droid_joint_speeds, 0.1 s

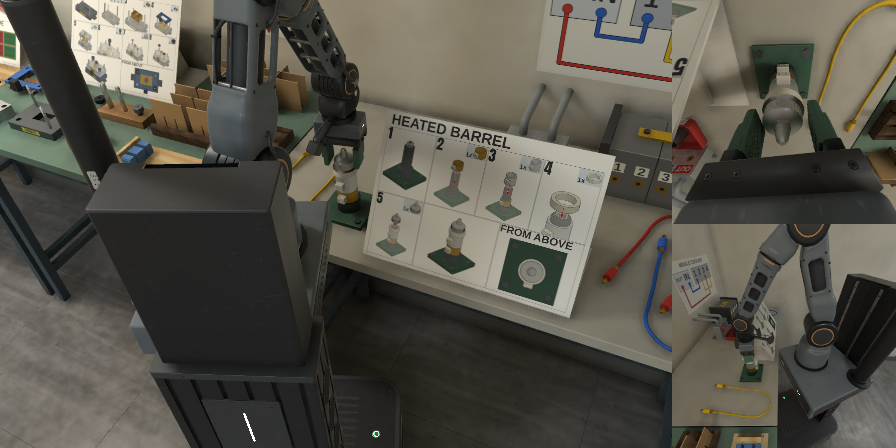R joints 25 12 141 0 27 168, 321 -121 967, 0 0 -100, 22 98 0, 54. Torso joints 575. Base. Camera -715 -283 1769, 71 14 -69, 10 -99 -10

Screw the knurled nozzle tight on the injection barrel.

[-0.06, 0.00, 0.01, -0.10, -0.05, -0.18, 0.42, 0.000, 0.000, 0.000, 0.00]
